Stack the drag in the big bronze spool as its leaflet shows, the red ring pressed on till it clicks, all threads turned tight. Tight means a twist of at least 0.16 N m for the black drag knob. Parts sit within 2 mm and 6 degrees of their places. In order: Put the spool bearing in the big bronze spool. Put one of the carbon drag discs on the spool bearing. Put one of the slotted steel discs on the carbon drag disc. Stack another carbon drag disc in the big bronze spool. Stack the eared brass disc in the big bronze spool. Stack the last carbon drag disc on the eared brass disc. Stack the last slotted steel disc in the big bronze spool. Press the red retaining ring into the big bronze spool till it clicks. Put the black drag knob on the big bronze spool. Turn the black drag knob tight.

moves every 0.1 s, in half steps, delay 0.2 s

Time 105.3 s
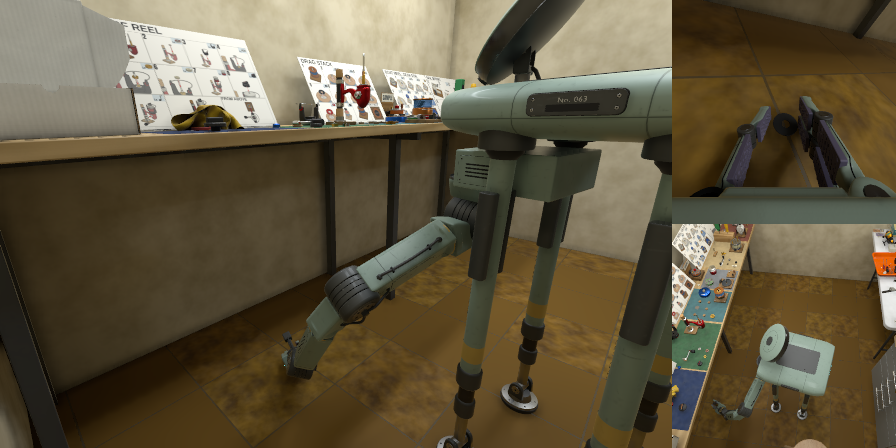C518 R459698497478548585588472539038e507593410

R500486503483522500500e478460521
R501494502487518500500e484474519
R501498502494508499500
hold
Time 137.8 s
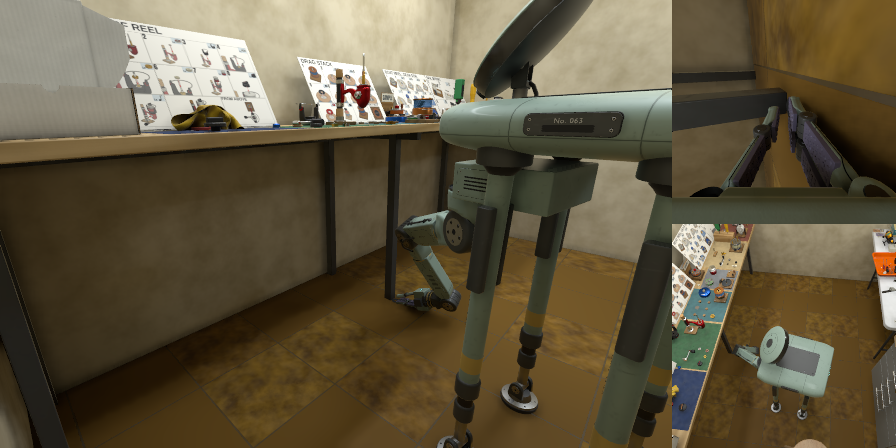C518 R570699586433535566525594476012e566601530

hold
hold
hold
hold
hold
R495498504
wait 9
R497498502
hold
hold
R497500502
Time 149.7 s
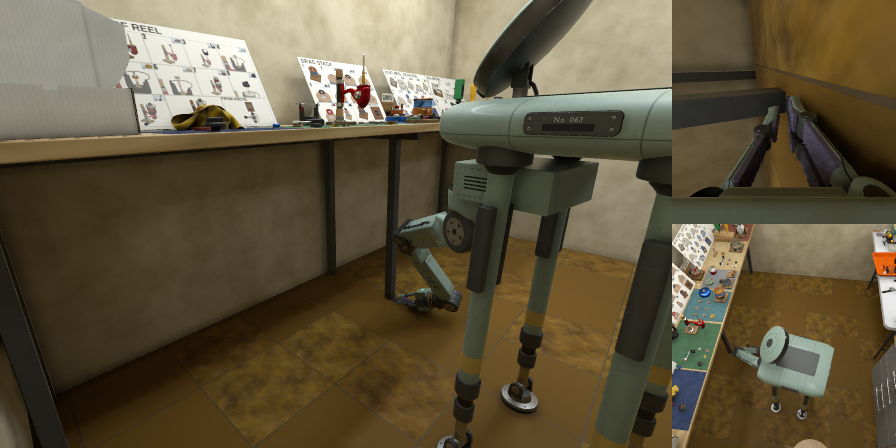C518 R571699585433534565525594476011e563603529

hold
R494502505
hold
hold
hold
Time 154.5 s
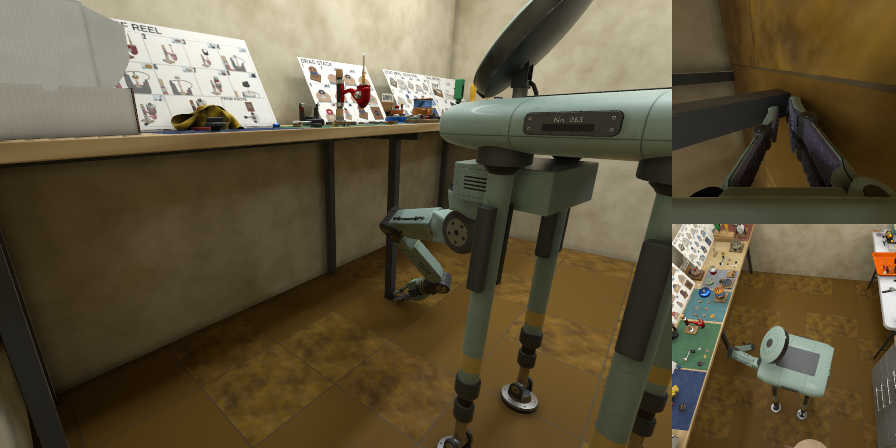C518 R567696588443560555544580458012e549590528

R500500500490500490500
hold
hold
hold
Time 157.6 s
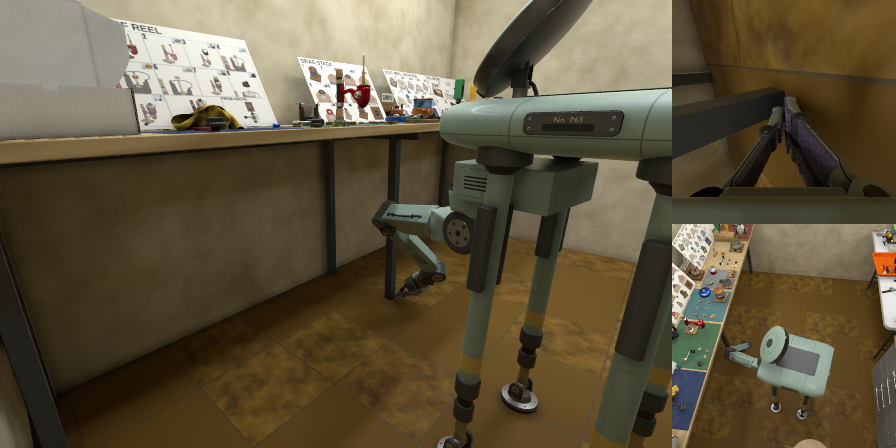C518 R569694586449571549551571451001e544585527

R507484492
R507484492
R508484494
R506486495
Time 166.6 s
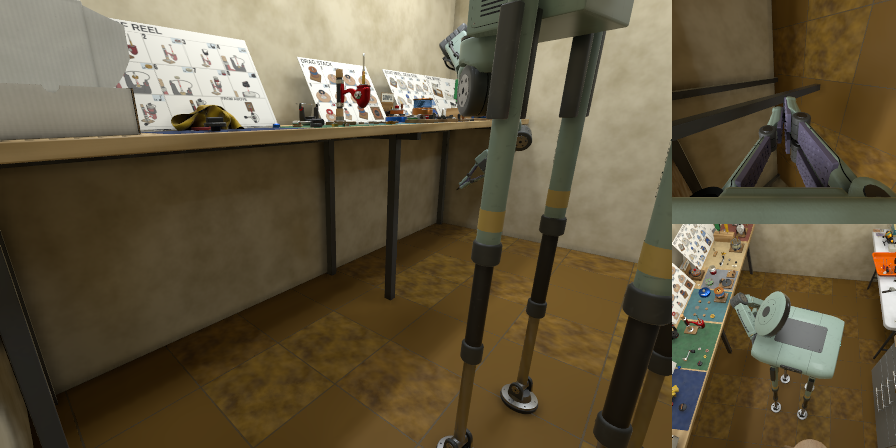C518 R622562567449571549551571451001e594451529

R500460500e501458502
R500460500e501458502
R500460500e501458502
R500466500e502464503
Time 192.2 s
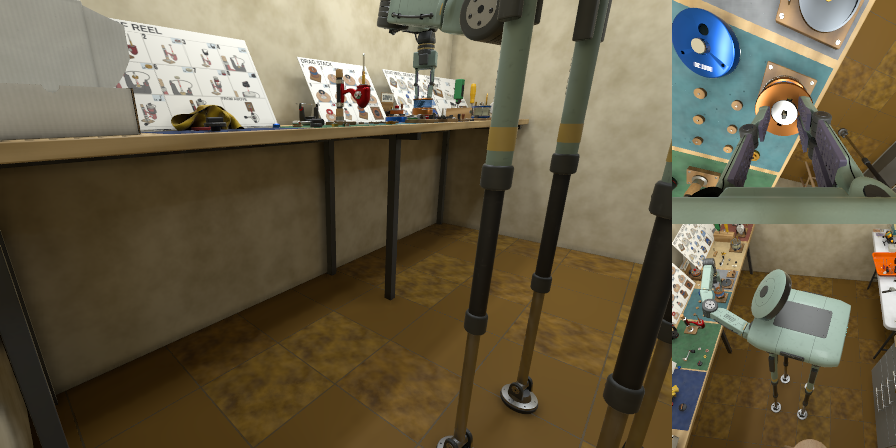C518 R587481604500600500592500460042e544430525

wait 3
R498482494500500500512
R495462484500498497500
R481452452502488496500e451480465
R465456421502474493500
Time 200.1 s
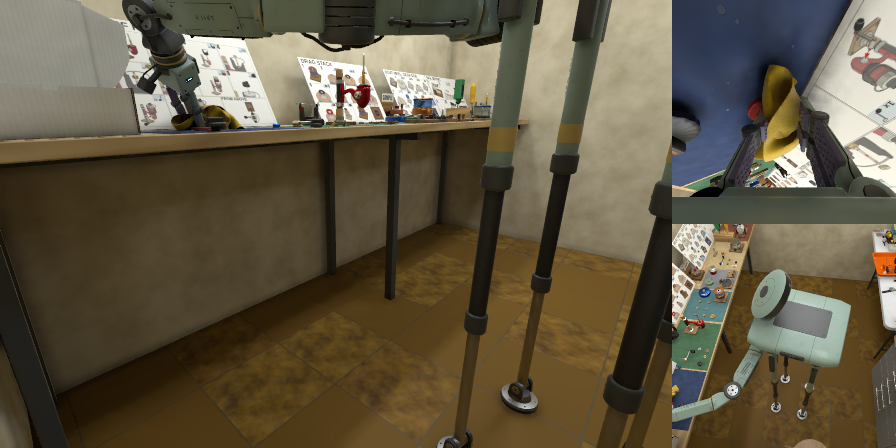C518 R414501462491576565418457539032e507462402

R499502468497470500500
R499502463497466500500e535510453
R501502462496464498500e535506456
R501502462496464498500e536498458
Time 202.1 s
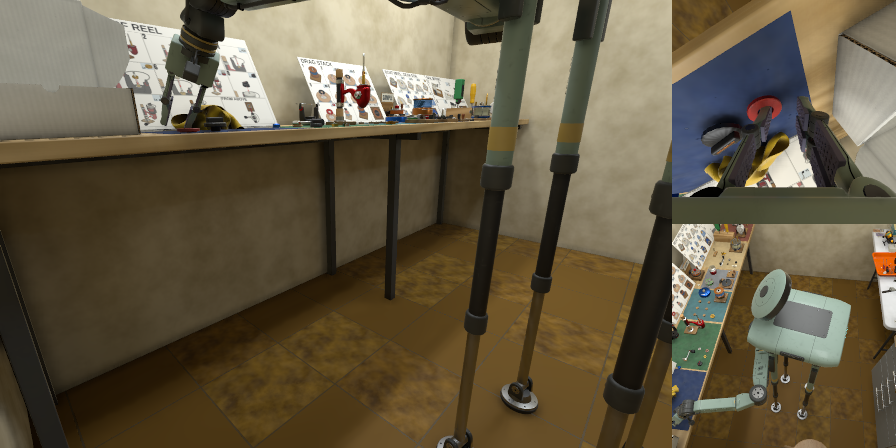C518 R419501432450582528416463460032e530454375

hold
R500498500
R501490502499504498500
R504480505495510496500
R505480506486524491500
R506488508479538486500
R506494508475544484500
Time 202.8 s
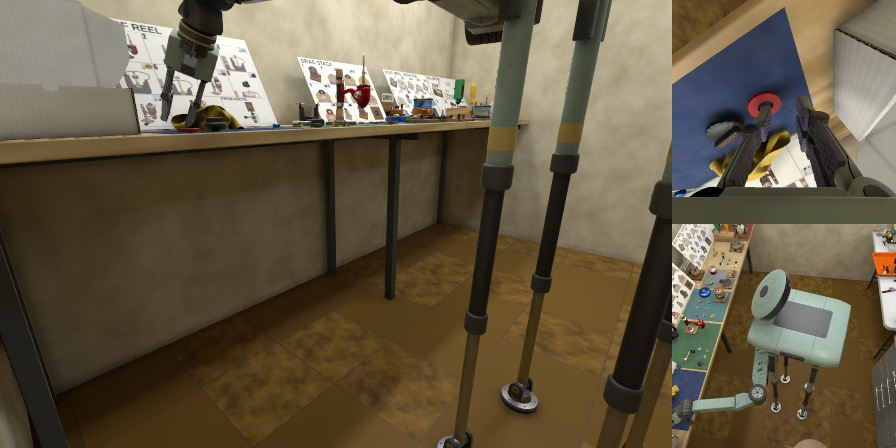C518 R419498432455585528412464469032e528451376

R506496508474546485500
R508498507474546485500
R508498507474546482500
R508498507474546482500
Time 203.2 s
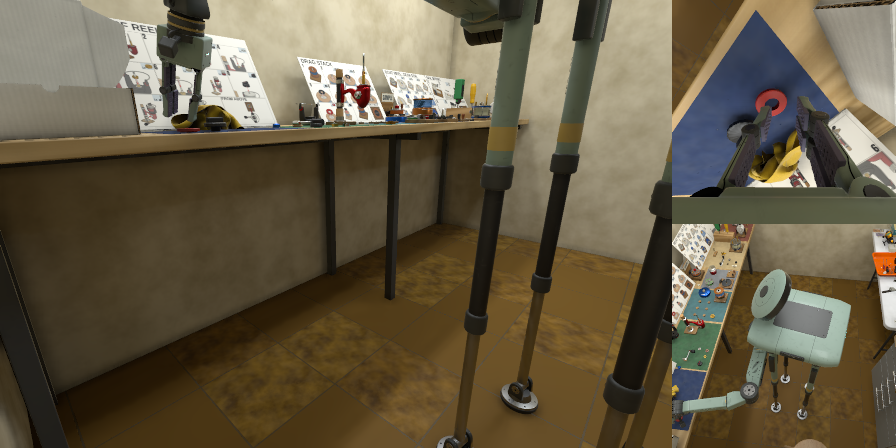C518 R421497434473593524404472504032e520446384

R506496508472546483500
R504494505474544485500
R501492504474544485500
R499496498478536487500
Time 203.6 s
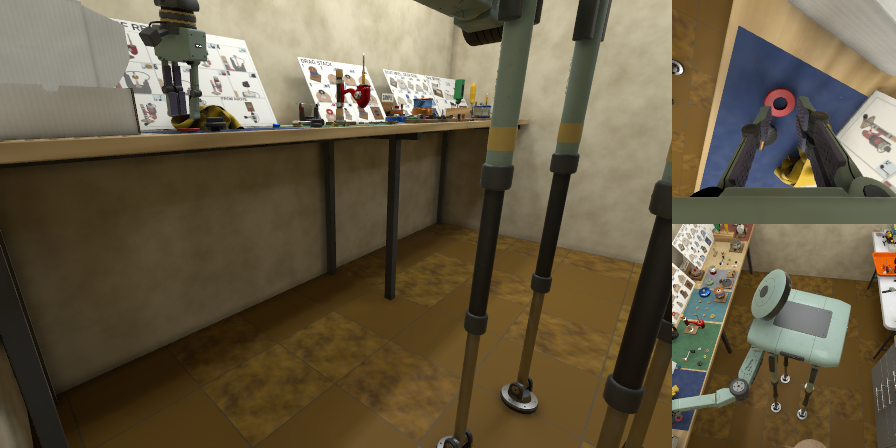C518 R422496435491599512409487540032e511441395

R498496497482528489500
R499498496491516494500
hold
hold
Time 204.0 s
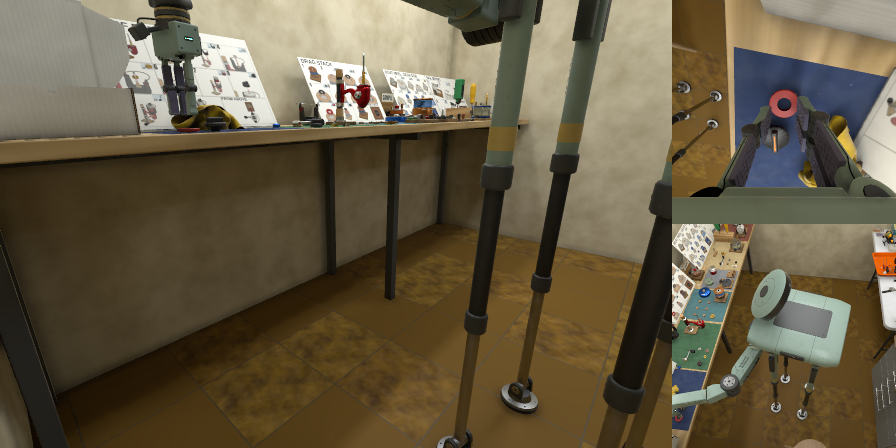C518 R422495435500600501419500558032e507439404

hold
hold
R500500500500500500523
hold
hold
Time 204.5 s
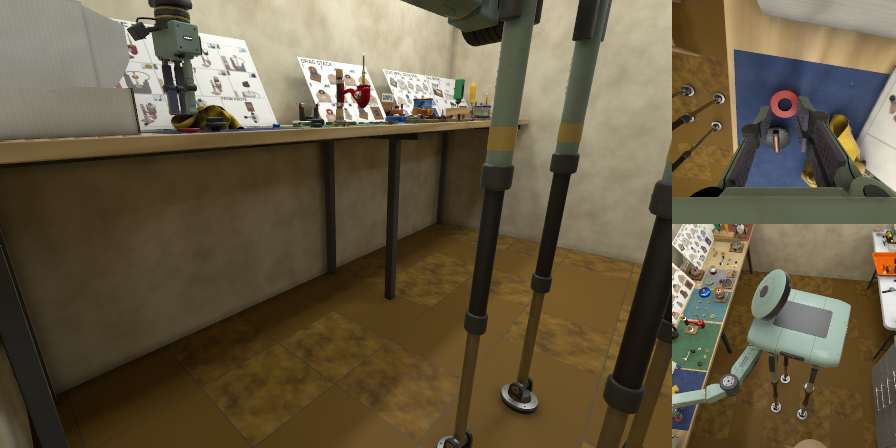C518 R422495435500600500419500559035e507439403

hold
hold
hold
R498506501
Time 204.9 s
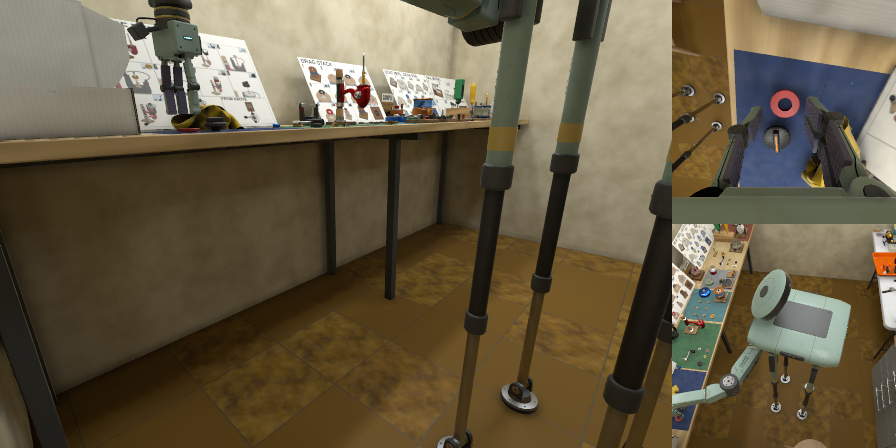C518 R422495435500600500419500559055e507439403

R498518501
R498528501
R500530500
R500528500
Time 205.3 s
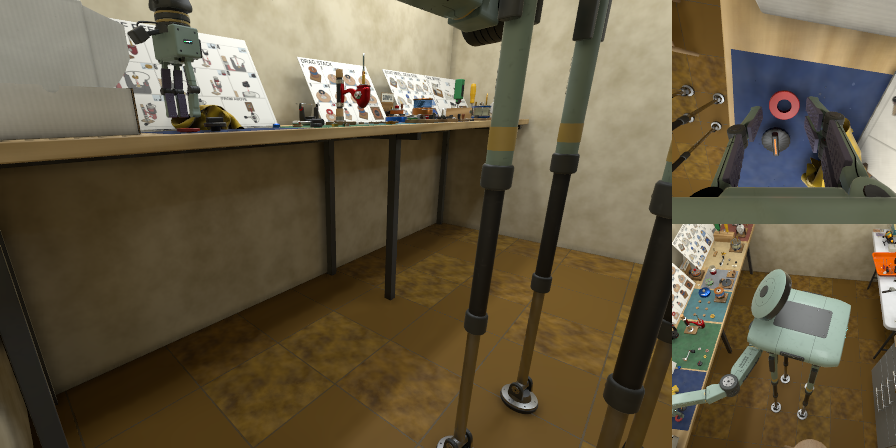C518 R422499435500600500419500559055e506441404

R500524500
R500516500
hold
hold
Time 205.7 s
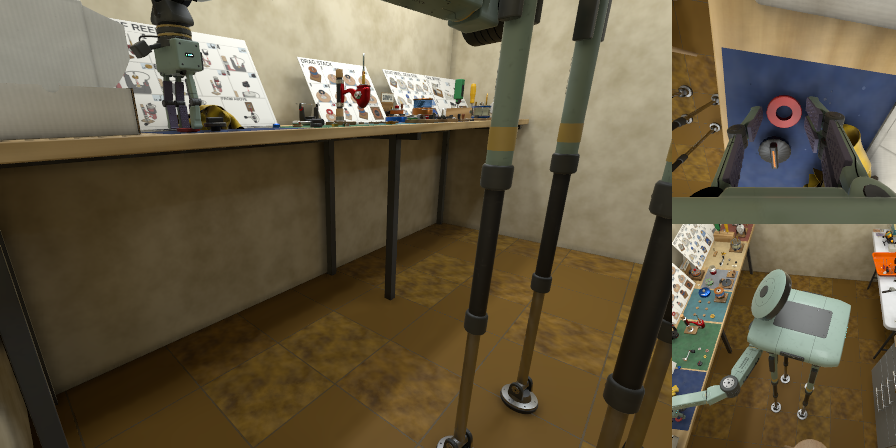C518 R422503435500600500419500559055e506443403

R500500500
hold
R500500500500500500481
hold
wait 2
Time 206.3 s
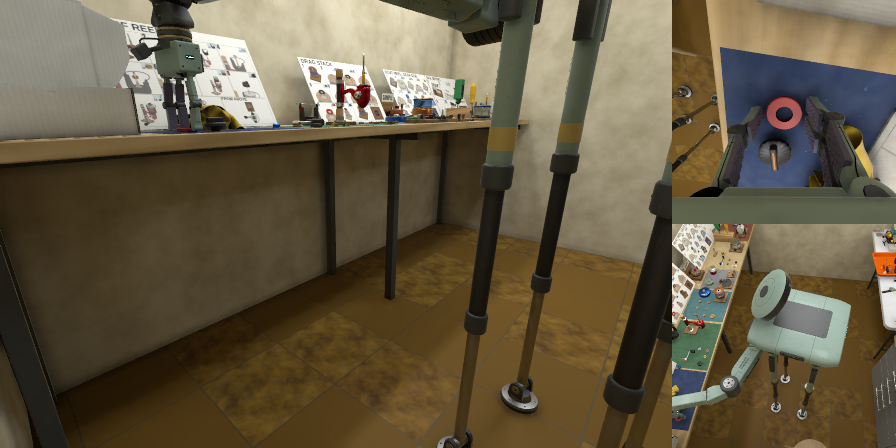C518 R422504435500600500419500559051e506443403

hold
hold
hold
hold
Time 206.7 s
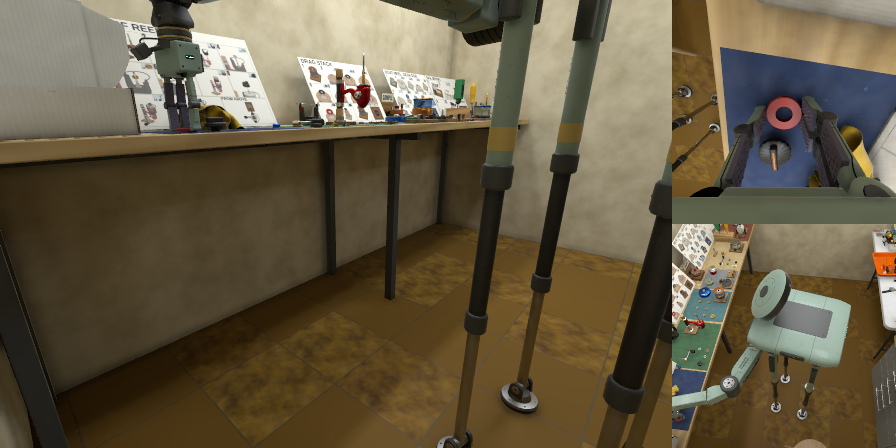C518 R422504435500600500419500559044e506443403

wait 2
R500492500
R500480500
R502466499
R505452496
R515428484
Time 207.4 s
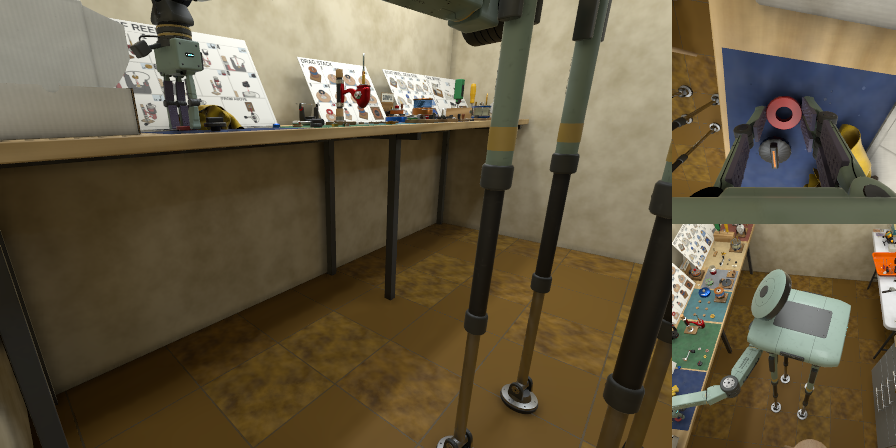C518 R422501435500600500419500559044e506441403

R528404474499504498500
R541394471499506498500
R553396480499508498500
R568418507502508499500
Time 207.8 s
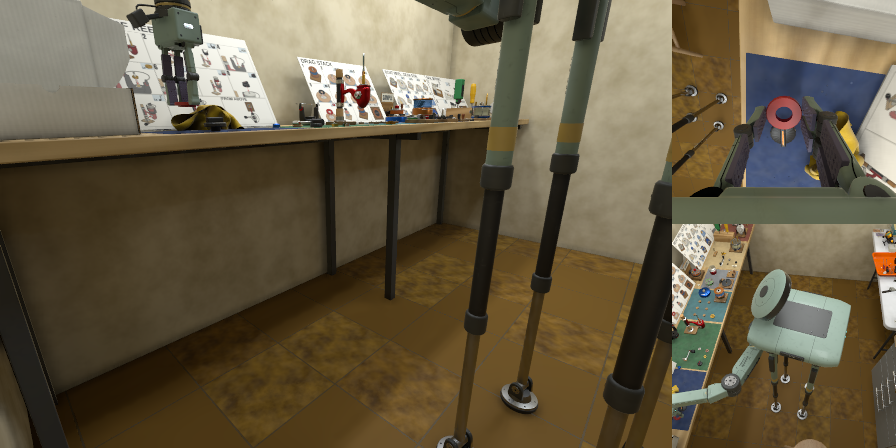C518 R426485431500600500420500560044e511432399

R579438535502508499500
R588460564500510497500
R586482578500510497500
R585496586500508497500e516492488
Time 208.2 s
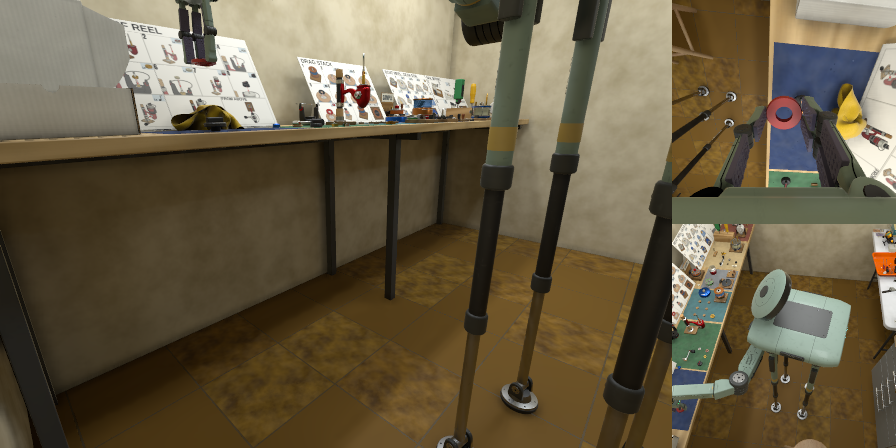C518 R440469434499600500424499564044e520423392

R586500588500508497500e510496493
R584500587500508497500
R583500590502510499500
R584502592502510499500
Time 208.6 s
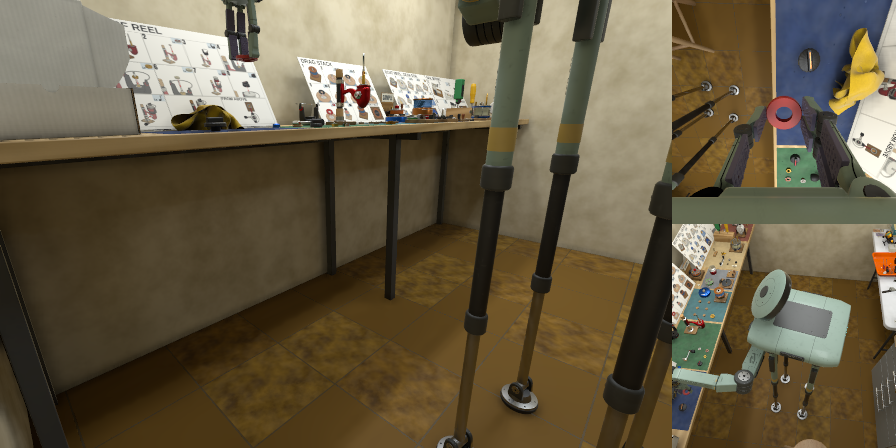C518 R458468451499600499428500569044e522421390

R586502590502508499500
R585500589502508499500
R586500590502510499500e479492531
R585500589500510497500e462516539
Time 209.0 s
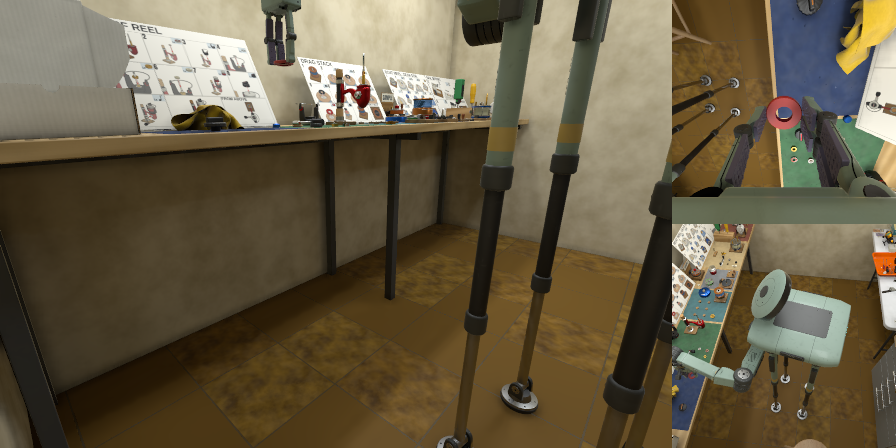C518 R477468472499600499433500574044e521417394

R582502589500508497500e458516544
R582502589502508499500e466498551
R583500590502508499500e472482559
R584500587502510499500e463498568
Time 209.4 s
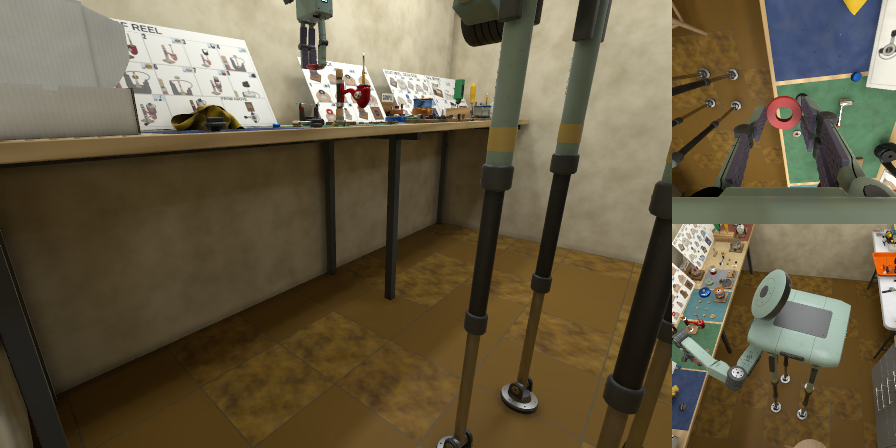C518 R492468487500600499437500578044e514418403

R584500587502510499500e456514578
R585500589502508499500e462504586
R585500589502508499500e474486592
R585500589502508499500e473496600
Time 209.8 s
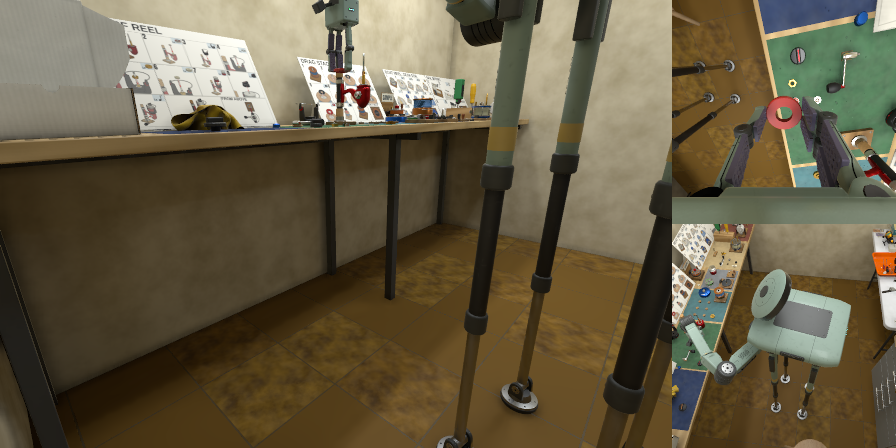C518 R509468505500600500442500582044e506418419

R584500587502510499500e472512609
R581500587502510499500e483504610
R584500587502510499500e499488611
R582500586500508500500e509482608
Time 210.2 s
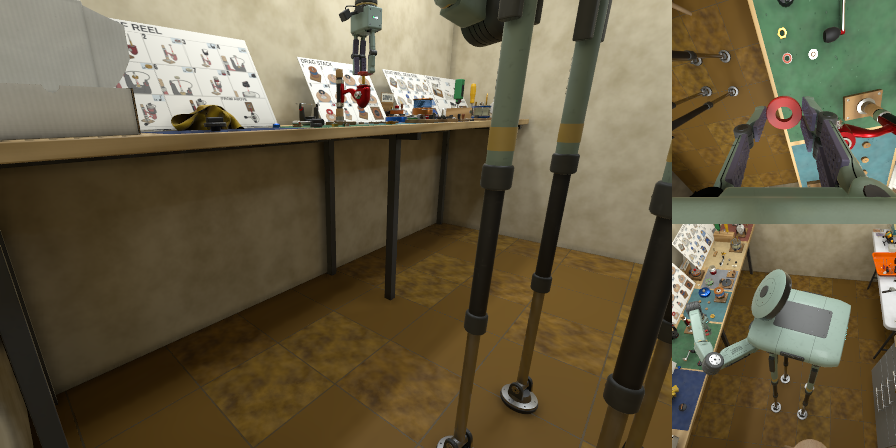C518 R529468526500600500448500586044e502417441

R582500586502508499500e510502616
R582500589502508499500e510518623
R584500587503508500500e519516618
R584500587503510500500
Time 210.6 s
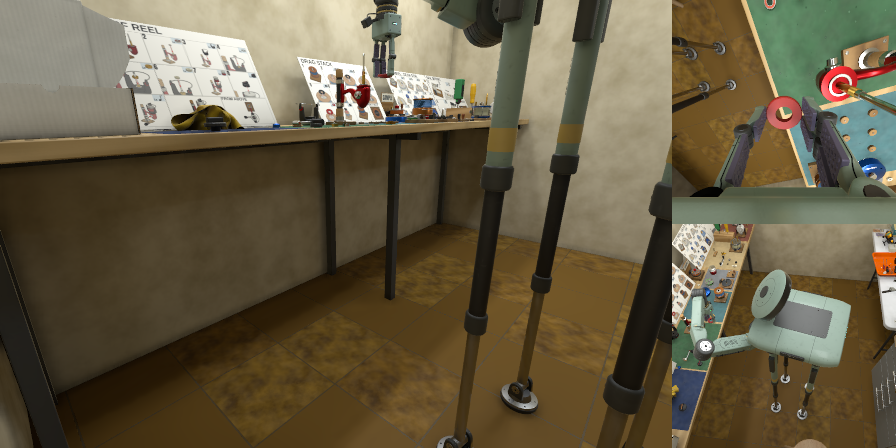C518 R544468542500600499453501588044e504417465

R582500586503510500500
R581500587502508499500
R582500589502508499500
R585500589503508500500
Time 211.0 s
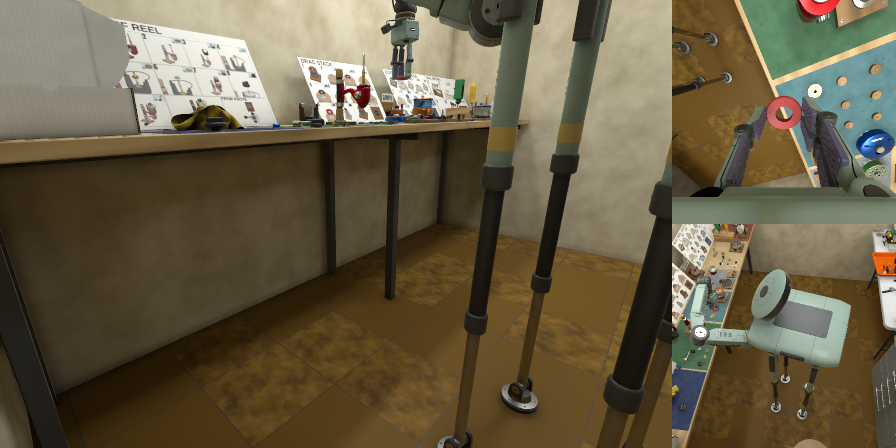C518 R561468559500600499459501591044e513416488

R585500589503510500500
R579500588503510500500e576514591
R576502591502508499500
R565510596503508500500
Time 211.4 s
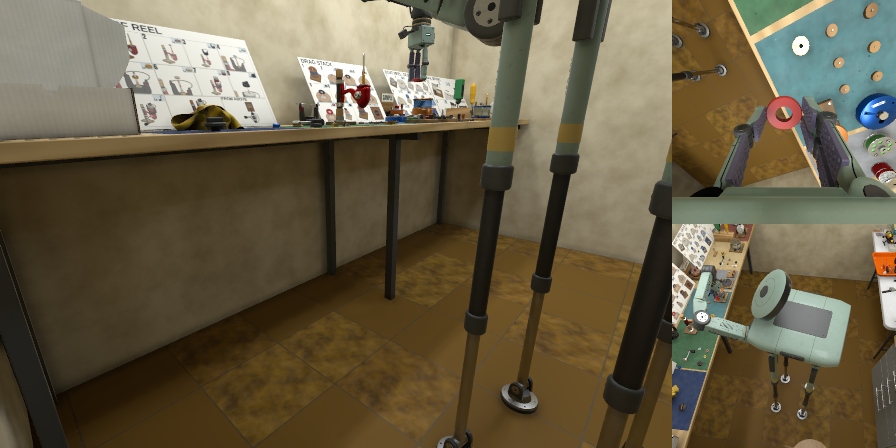C518 R581468580500600499466501594044e528417508

R549518601503508500500
R508532587503506500500
R472544566
R465544537
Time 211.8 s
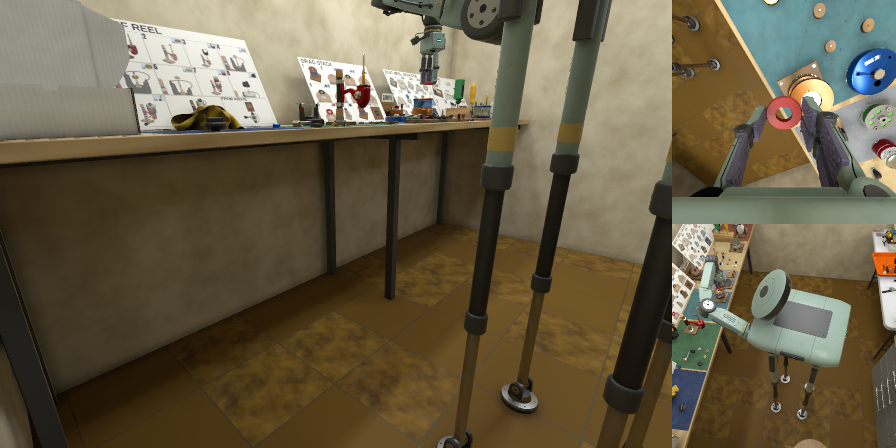C518 R591470597500600499470501595044e545422523

R479534516
R492520503
hold
hold
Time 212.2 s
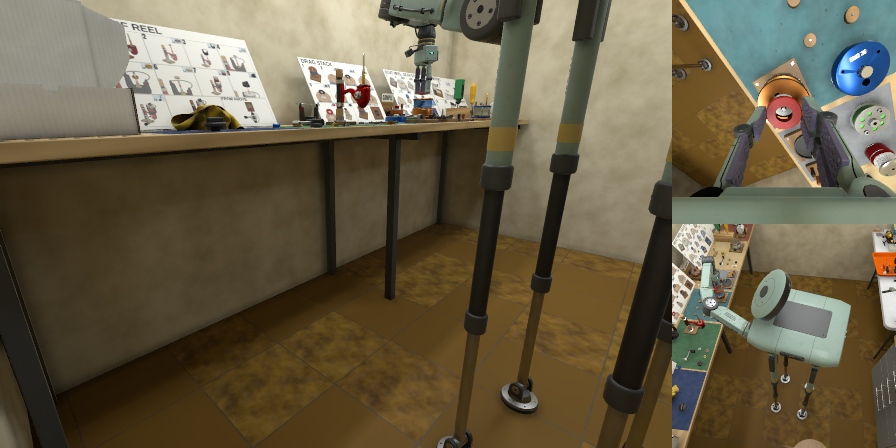C518 R586478604500600500471500596044e545426524

hold
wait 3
R500504500
R500510497
R500514497
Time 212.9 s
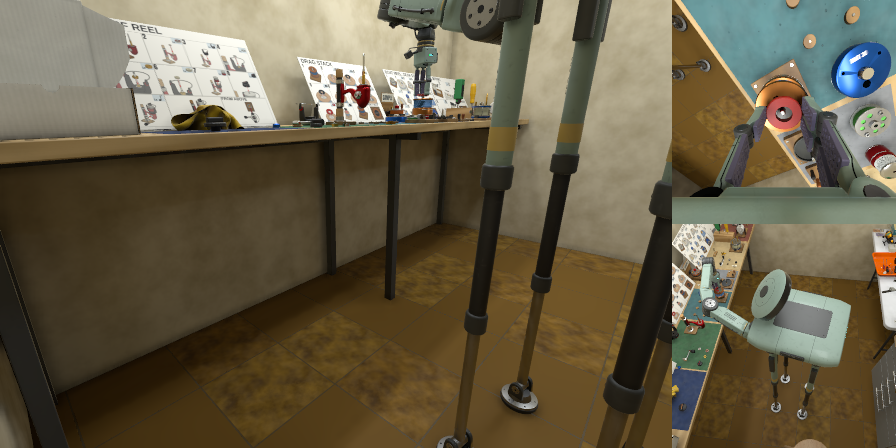C518 R586479604500600500471500596044e545427524

R500512500
R500508500
hold
hold
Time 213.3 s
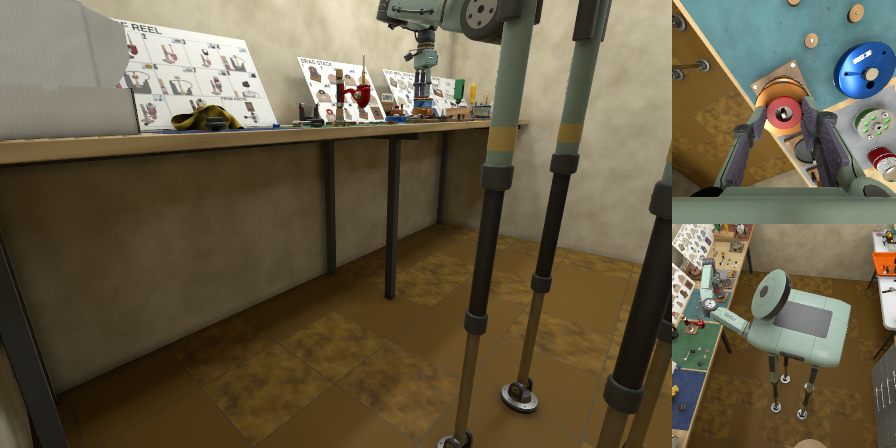C518 R586481603500600500471500596044e544427524

hold
R500506500
R500512500
R498518501
R498522501
hold
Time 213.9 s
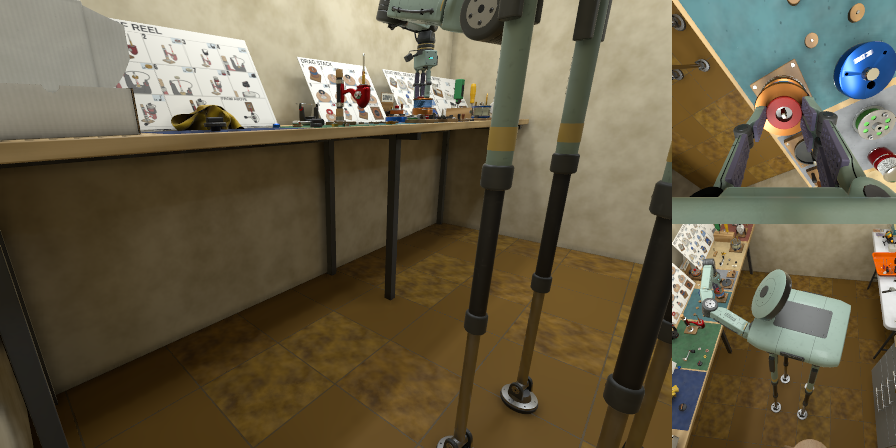C518 R586481603500600501471500596044e544428524

hold
R498520501
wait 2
R498514501
R498506501
R498500501
R498496501
